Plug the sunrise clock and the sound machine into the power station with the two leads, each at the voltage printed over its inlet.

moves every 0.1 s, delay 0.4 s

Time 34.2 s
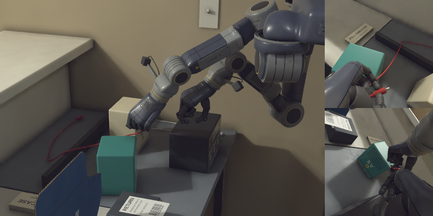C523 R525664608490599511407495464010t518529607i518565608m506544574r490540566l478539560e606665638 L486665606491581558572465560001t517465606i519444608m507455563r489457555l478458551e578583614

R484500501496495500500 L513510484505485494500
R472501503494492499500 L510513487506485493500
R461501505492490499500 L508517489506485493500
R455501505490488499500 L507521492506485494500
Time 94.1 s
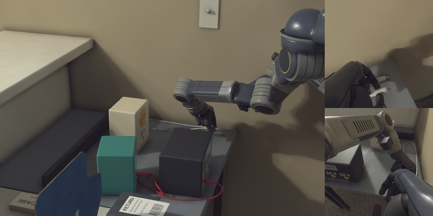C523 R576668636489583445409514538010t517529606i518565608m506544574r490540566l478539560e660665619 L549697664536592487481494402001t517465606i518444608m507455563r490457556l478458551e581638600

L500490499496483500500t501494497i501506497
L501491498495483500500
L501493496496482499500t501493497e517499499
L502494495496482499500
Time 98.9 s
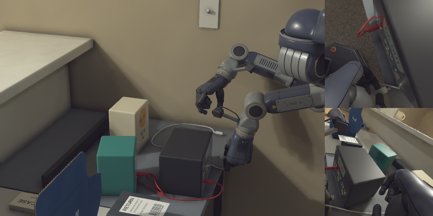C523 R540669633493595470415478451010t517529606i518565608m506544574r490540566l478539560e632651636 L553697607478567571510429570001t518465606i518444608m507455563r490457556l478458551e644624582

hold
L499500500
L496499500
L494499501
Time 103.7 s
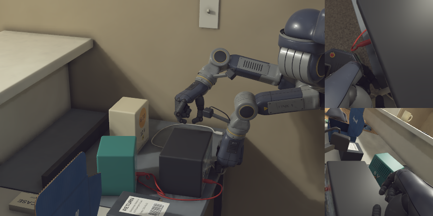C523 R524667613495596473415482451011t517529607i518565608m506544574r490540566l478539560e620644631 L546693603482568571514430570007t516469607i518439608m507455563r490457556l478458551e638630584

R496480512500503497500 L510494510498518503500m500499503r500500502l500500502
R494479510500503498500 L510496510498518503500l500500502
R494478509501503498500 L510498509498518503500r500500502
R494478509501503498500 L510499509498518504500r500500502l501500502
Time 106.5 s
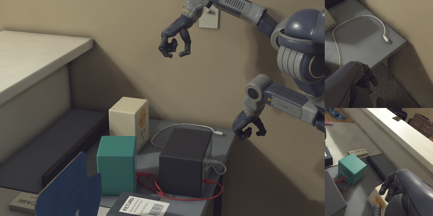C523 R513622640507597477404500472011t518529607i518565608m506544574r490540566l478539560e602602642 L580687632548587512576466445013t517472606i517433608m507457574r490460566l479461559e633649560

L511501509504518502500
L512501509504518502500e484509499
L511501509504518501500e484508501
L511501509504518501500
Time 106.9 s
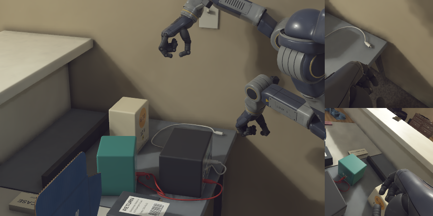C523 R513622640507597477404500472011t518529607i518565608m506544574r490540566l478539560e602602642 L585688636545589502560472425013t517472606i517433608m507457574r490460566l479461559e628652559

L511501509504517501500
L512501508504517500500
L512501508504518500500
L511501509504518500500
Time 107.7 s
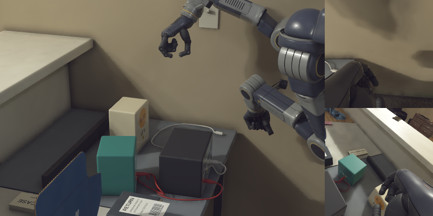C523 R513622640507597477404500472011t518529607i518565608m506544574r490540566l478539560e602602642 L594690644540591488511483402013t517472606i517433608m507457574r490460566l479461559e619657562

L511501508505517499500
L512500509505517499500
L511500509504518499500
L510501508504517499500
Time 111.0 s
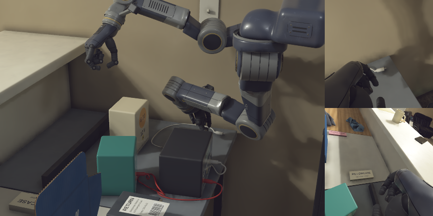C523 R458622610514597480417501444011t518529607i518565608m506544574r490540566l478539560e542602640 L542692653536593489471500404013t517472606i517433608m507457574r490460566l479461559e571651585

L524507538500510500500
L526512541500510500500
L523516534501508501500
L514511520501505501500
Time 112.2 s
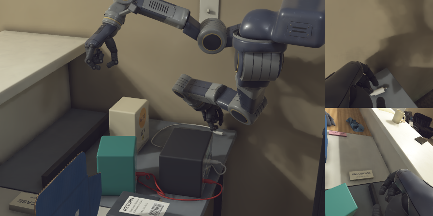C523 R458622610514597480417500444011t518529607i518565608m506544574r490540566l478539560e542602640 L554698670534593483456500410013t517472606i517433608m507456574r490460566l479461559e566643595

L501510501
L500508499
L501506499
L501503499
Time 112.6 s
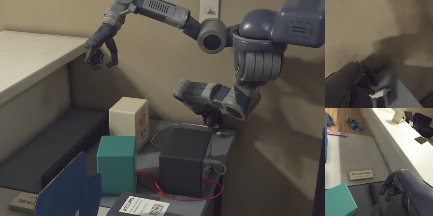C523 R458622610514597480417500444011t518529607i518565608m506544574r490540566l478539560e542602640 L554704675534593483455500411013t517472606i517433608m507456574r490460566l479461559e561640598

hold
hold
Lt500496501i500505500
hold
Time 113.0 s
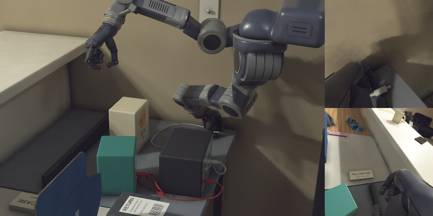C523 R458622610514597480417500444011t518529607i518565608m506544574r490540566l478539560e542602640 L554708675534593484455500411012t517472606i517433608m507456574r490460566l479461559e559640598

hold
Lt500497500i501505500
Li501505500
Li501505500
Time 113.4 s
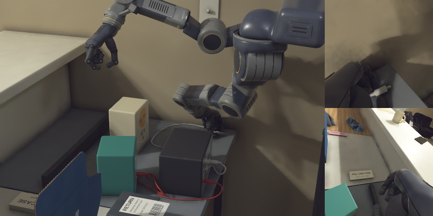C523 R458622610514597480417500444011t518529607i518565608m506544574r490540566l478539560e542602640 L554708675533593484455501411010t518471606i518435608m507456574r490460566l479461559e559640598

Lt499498500i500505500
Li499500500
Lt500495498i501505497m500500499r500500499l500500499
Lt501489495i502511494m500500497r500500497l501500497
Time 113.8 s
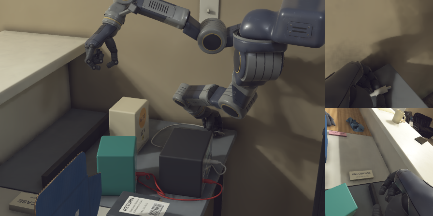C523 R458622610514597480417500444011t518529607i518565608m506544574r490540566l478539560e542602640 L554708675533593484455500411003t518467606i519441608m507456574r490460566l479461559e559640598

Lt501485492i503515491
Lm500500497r500500497
Li503514492m500500497r500500497l501500497
Lt502485493m500500497
L501499499m500500497r500500497
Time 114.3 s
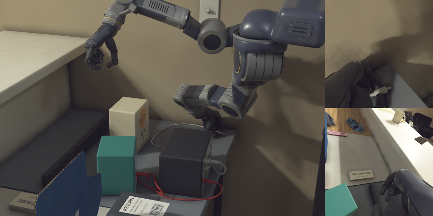C523 R458622610514597480417500444011t518529607i518565608m506544574r490540566l478539560e542602640 L554708675533593484455501411001t518466605i519444607m507456573r490460565l479461558e559640598

Lm500500497r500500497l500500498
Lt501486493i503513492m500500497l500500498
Lt501491496i502509496m500500497r500499497
Lt500493497i501507497m500500497l500499498
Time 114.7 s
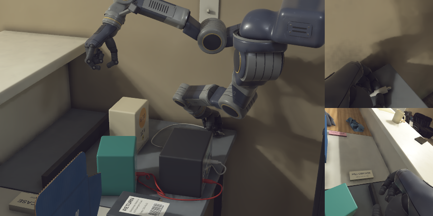C523 R458622610514597480417500444011t518529607i518565608m506544574r490540566l478539560e542602640 L554708675533593484455501411000t518465606i519444607m507456569r490460561l479461555e559640598

Lm500499498l500499499
Lt501492496i501509495m500499498r499499499
Lt501490495i502510494l500499500
L500494498500499500500t501488494i502512493r499499499
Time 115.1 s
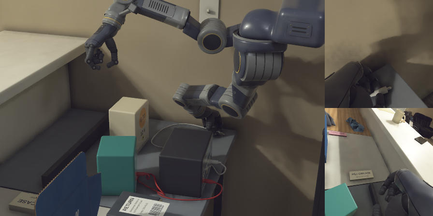C523 R458622610514597480417500444011t518529607i518565608m506544574r490540566l478539560e542602640 L554708675533593484455500411000t518465606i519444608m507456565r491460558l479461553e559640598

L498483498500497501500t501486493i503513492r500498499l500499499
L496477497499492501500t501491496i501510495l500499499e517503497
L494478495497486501500t501492496i499508495
L492481494496483501500t502490495i502510495
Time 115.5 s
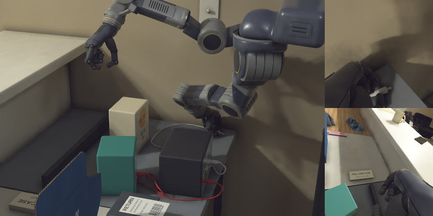C523 R458622610514597480417500444011t518529607i518565608m506544574r490540566l478539560e542602640 L554707675533593484455500411001t518465606i519444608m507455563r490459557l479459552e559640598

L490484494496483501500t501488494i502511493
L489486494496483500500t502487493i502513492
L490487494495483500500t502488493i499511493
L490488494495482501500t503492496i497507496
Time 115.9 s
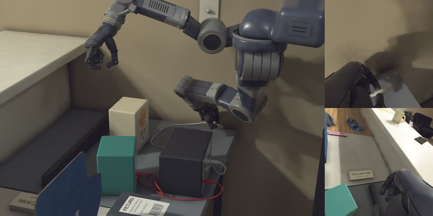C523 R458622610514597480417500444011t518529607i518565608m506544574r490540566l478539560e542602640 L552698674534593487470497405001t517465606i519444608m507455562r490457556l478458551e567642596

L491489494496482501500t503491495i502508495
L491491493496483500500t502492496i502507496
L490492494496483499500t501492496e508499499
L490493494496483499500i501507496
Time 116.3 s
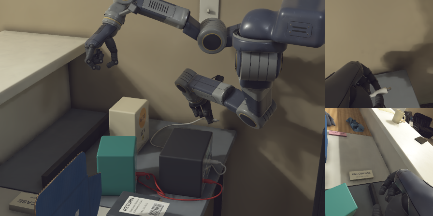C523 R458622610514597480417500444011t518529607i518565608m506544574r490540566l478539560e542602640 L547692672537592490497491400000t517466606i519445608m507455562r490457556l478458551e572645592

L490494494496483499500
L490496494496482499500
L490496494496482499500
L490497494496483499500
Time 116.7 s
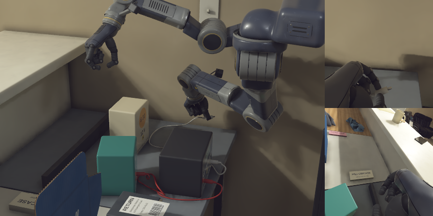C523 R458622610514597480417500444011t518529607i518565608m506544574r490540566l478539560e542602640 L542689670539592495523485404001t518466606i520445608m507455562r490457556l478458551e577646589

L491499494496483498500
L491499494496483498500
L490499494496483498500
L490499494496483498500e505495505
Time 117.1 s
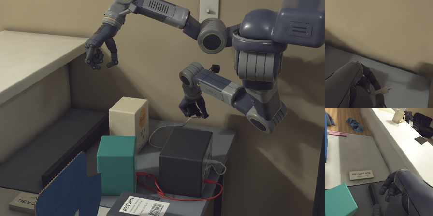C523 R458622610514597480417500444011t518529607i518565608m506544574r490540566l478539560e542602640 L537687667542591501548479415001t518466606i519445608m507455562r490457556l478458551e579647588

L490499494497482497500
L491499494497482497500
L490500493497483497500
L490500494498483497500
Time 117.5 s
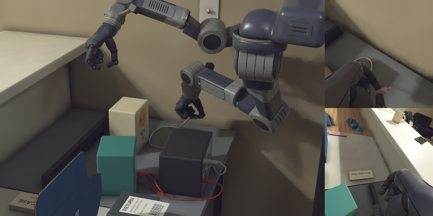C523 R458622610514597480417500444011t518529607i518565608m506544574r490540566l478539560e542602640 L534687665544590506566473430001t518466606i519445608m507455562r490457556l478458551e581646588

L490500494498482497500
L491499494498483497500
L491499493498483496500
L490500493499482496500
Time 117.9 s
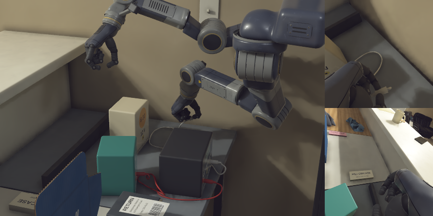C523 R458622610514597480417500444011t518529607i518565608m506544574r490540566l478539560e542602640 L529686663545588514580466451001t518466606i519445608m507455562r490457556l478458551e583645589

L490500493499482496500e501493506
L491500493499483496500e501492507
L491500494499483496500
L490500493499483496500
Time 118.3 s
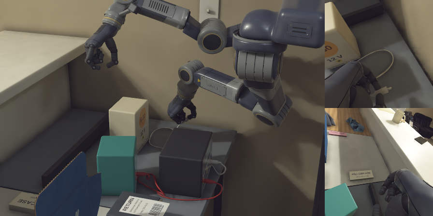C523 R458622610514597480417500444011t518529607i518565608m506544574r490540566l478539560e542602640 L524686661545586525589460479001t518466606i519445608m507455562r490457556l478458551e584643590

L490500493500483496500
L491500493500482497500
L491501493501482497500
L491501493501483496500
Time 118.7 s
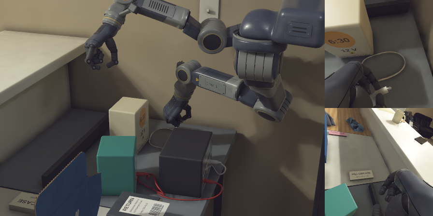C523 R458622610514597480417500444011t518529607i518565608m506544574r490540566l478539560e542602640 L519687658542583536589454503001t518466606i519445608m507455562r490457556l478458551e584640593

L491501493501483496500
L491501494501482496500
L491501494502482497500
L491502493502483497500e499494506
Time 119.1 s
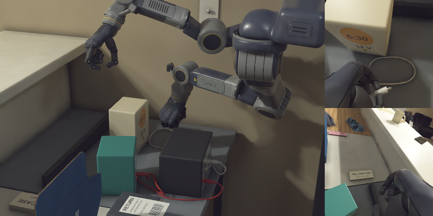C523 R458622610514597480417500444011t518529607i518565608m506544574r490540566l478539560e542602640 L514687656535580548582449526001t518466606i519445608m507455562r490457556l478458551e584639594

L491502493502483497500
L491501493503482497500
L491502493503482497500
R504503504500500501500 L491503493503483497500
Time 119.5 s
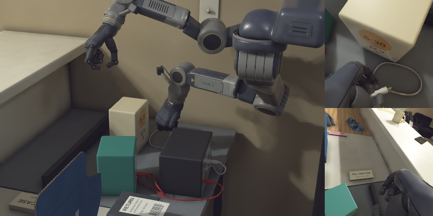C523 R458622610514597480417500444011t518529607i518565608m506544574r490540566l478539560e542602640 L510688654527578557570444544001t518466606i519445608m507455562r490457556l478458551e584637596

R508510513499501502500 L491503494503483497500
R513519524499502503500 L491504494503482497500
R517525532498502504500 L491506494503482497500
R519528536498503504500 L491509494503483498500
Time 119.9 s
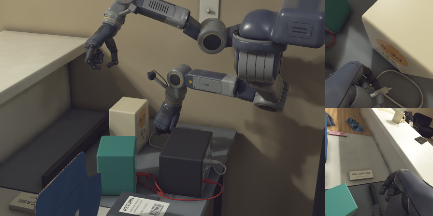C523 R458622610514597480418500443011t518529607i518565608m506544574r490540566l478539560e542602640 L504689651512574566551438560001t518466606i519445608m507455562r490457556l478458551e584635598

R519529537498503505500 L492513493503484498500
R519529536498502505500 L493515494503487498500
R519529535498502504500 L494517495502490499500
R519529535498503504500 L495513496501493500500
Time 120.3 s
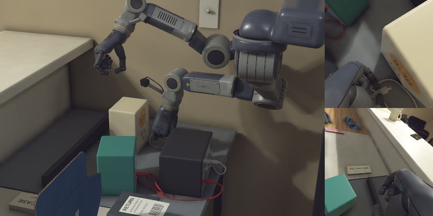C523 R464631622508597477416494446011t518529607i518565608m506544574r490540566l478539560e547617646 L499691649497570571531433568001t518466606i519445608m507455562r490457556l478458551e582634599

R518529535498503504500 L498506497
R518528534499502504500
R517526532499502504500 Lt500493497
R515522527499502504500
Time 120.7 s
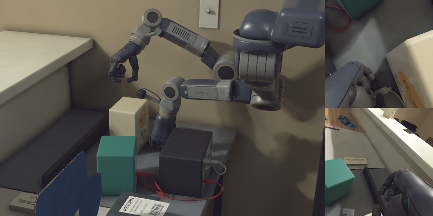C523 R472644638500597474414486450011t518529607i518565608m506544574r490540566l478539560e557633653 L496698647485568572516430570001t518466606i519445608m507455562r490457556l478458551e581635599

R511517521499502503500
R507511513
hold
hold
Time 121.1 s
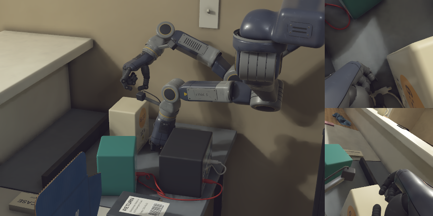C523 R478655651493596472414480453011t518529607i518565608m506544574r490540566l478539560e568643656 L495699647484568572515430570001t518466606i519445608m507455562r490457556l478458551e580636598

hold
hold
hold
R500499498
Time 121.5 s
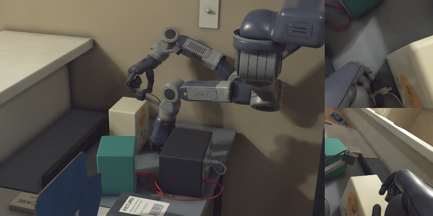C523 R481660658490595471414477455011t518529607i518565608m506544574r490540566l478539560e572646657 L495699647484568572515430570001t517466607i519445608m507455562r490457556l478458551e580636598

hold
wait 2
L497499499
L494499499
L494499500
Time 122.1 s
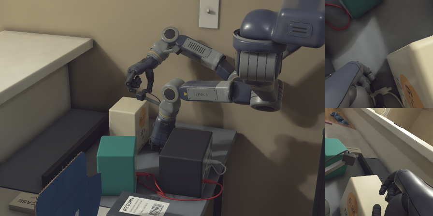C523 R481660658490595471414478455011t518529607i518565608m506544574r490540566l478539560e572646657 L495699647484568572515430570001t517466607i519445608m507455562r490457556l478458551e580636598

L495499501
L496499500
L497499500e495496504
L497499500
L497499500
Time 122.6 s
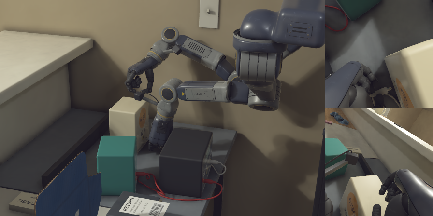C523 R481660658490595471414478455011t518529607i518565608m506544574r490540566l478539560e572646657 L493699647484568572515430570001t517466607i519445608m507455562r490457556l478458551e578636599

hold
Lt501492496i502509495
Lt501490495i502510494
Lt501489494i502511493
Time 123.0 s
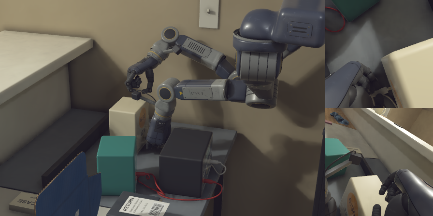C523 R481660658490595471414478455011t518529607i518565608m506544574r490540566l478539560e572646657 L491699647484568572515430570001t517466606i519445608m507455562r490457556l478458551e577634600

R499499498 Lt502485492i503514490
R492501494 L499499499500500499500t503479487i504520485m500500501
R484503489 L499499499500500498500t504478486i505521484
R476505484 L499499499499500497500t504477486
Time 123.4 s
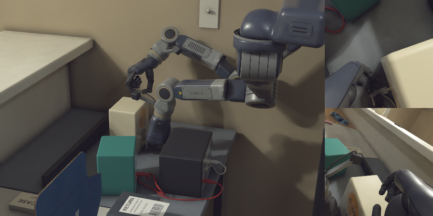C523 R481660658490595471414478455011t518529607i518565608m506544574r490540566l478539560e572646657 L491699647484568572515430570001t517466606i519445608m507455562r490457556l478458551e576634601

R472507482 L499499499499500497500
R479509485500499501500 L499499498m500500499
R488509491
R496509496 L498500499
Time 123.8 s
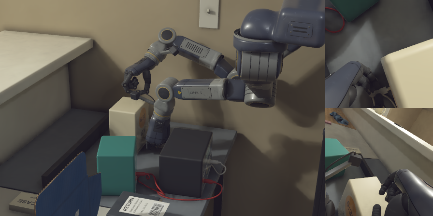C523 R477661655490595471414478455011t518529607i518565608m506544574r490540566l478539560e570644657 L491699648485568572514430570000t516465606i519445608m507455563r490457556l478458551e576634601

R500510498
R500509499 L496500499
R500510499 L494500500
R500511498 L492500501
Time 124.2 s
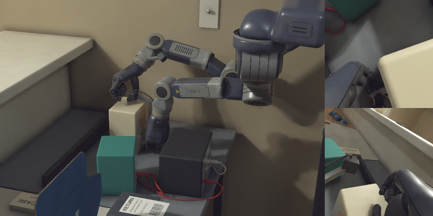C523 R468665650490595471414477454011t518529607i518565608m506544574r490540566l478539560e564640655 L491698647487569571513430570000t516465606i519445608m507455563r490457556l478458551e574633602

R501512498500500499500t499500500 L490500501
L489500501
R500512498t498499500 L489499501
L490499501
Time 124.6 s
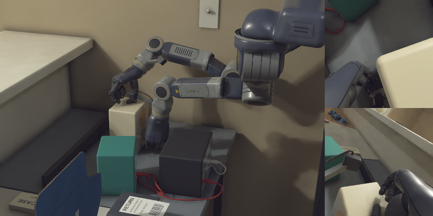C523 R468667650489595471414477454010t518529606i518565608m506544574r490540566l478539560e564640655 L491698648487569571513430570000t516465606i519444608m507455562r490457556l478458551e573633602

hold
hold
R500505498t497492503i499505500 L497500500500500500500t503488494i502512492
R500500499500500500500t496491503 L500500499t500500499i500501500
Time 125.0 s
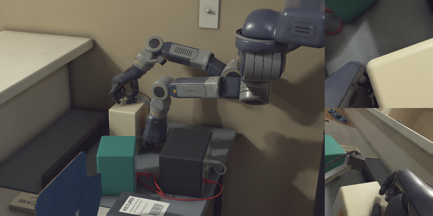C523 R468667650490595472414478455009t518530606i518565608m506544574r490540566l478539560e564640655 L489699648487569571513430571000t515464606i518444609m507455562r490457556l478458551e571633603

R501499499t497491502 L500499499t499502500i499499500
R502499501t497493500 L500498498t500503501i497497500
R504496504t498494500 L502490492t500504501i499496500
R505491506 L505480486t501508500i499490499m500501503r500501502l500501501
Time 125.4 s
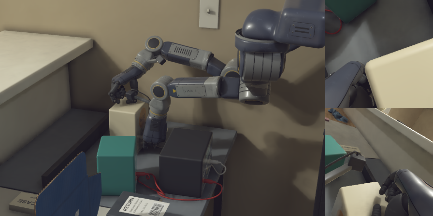C523 R468667650491596472414479454013t518528606i517567608m506544574r490540566l478539560e564640655 L489699648487569571512430571000t515465606i521444609m507455562r490457556l478458551e571633603

R505485508t500499500 L505466487t501510501i498488499m500501507r500503503l501503503
R505481509t502504499 L504456491t502507501m500501509r500502506l501502505
R506479509 L505452494t502503500r500501504e506480510
R508480506 L507452495i500499500m499500505r500500503l500500502e507479510
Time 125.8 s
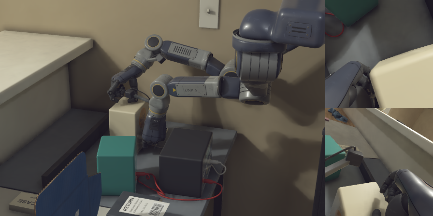C523 R468666651491596472414479454022t515520607i517570608m506544574r490540566l478539560e564640655 L489696646487569571512430571005t514468607i518440609m507455562r490457556l478458551e573633603

R512482501 L510453494r500500502l500500503e508481508
R514483496t500501500 L512454493r500500502
R514485493 L513457492m500500501r500500502l500500503
R514488491 L512461492r500500502
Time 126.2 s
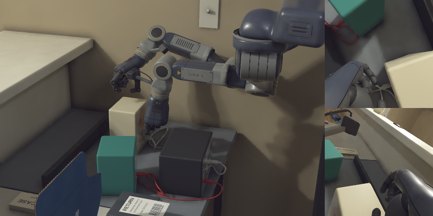C523 R470657655490596472414478455019t516522606i517570608m506544574r490540566l478539560e564638657 L491676642487569571512430570018t516477607i517430608m507457571r490459561l479461555e577627605

R511491492 L509469494r500500502
R508494494 L506478496r500500502l501500501
R504497497 L503488497
hold
